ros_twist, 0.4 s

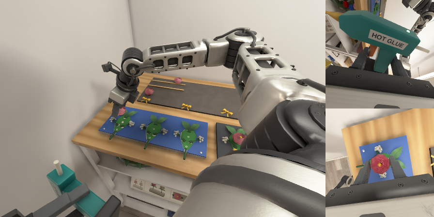R 490 -223 946, 37 20 -91, 47 -88 0, 47. L 266 -16 975, 0 -98 -18, 0 -18 98, 53. Base. Head -46 40. Camera 100 -61 1276, 54 -55 -64, -71 -70 0

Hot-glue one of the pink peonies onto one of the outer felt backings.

right_twist: {linear: {x: 0.001, y: -0.001, z: -0.070}, angular: {x: 0.00, y: 0.00, z: 0.00}}
right_gripper: {position: 0.044}
left_twist: {linear: {x: 0.000, y: 0.000, z: 0.000}, angular: {x: 0.00, y: 0.00, z: 0.00}}
left_gripper: {position: 0.053}
cmd_vel: {linear: {x: 0.000, y: 0.000}, angular: {z: 0.000}}
head: {pan: 0.00, tilt: 0.00}
